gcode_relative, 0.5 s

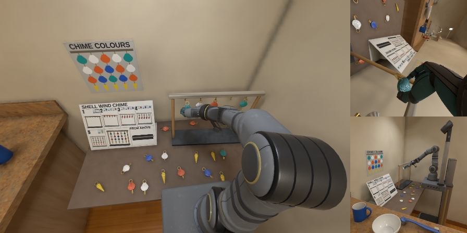R 472 34 342, 85 0 -53, 0 100 0, 22, tips 13 16 104, 13 64 105, 5 36 58. Base. Head -7 49. Camera 17 150 819, 66 -8 -75, -12 -99 0

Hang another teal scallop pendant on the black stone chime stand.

G91 G1 X4.4 Y2.8 Z-1.2 A-0.1 B-1.5 C-1.0 S7.0
